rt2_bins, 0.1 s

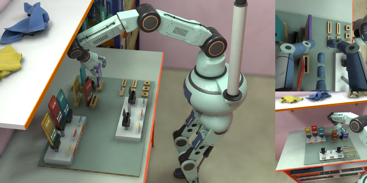R 540 -4 178, -41 -44 -80, -78 63 5, 31, tips 0 -23 146, 20 11 146, -21 12 146. Base. Camera 514 1472 1231, -9 -77 -63, -99 11 0

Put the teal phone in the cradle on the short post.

0 140 118 128 122 129 141 200 128 128 128 128 128 128 128 128 128 128 128 128
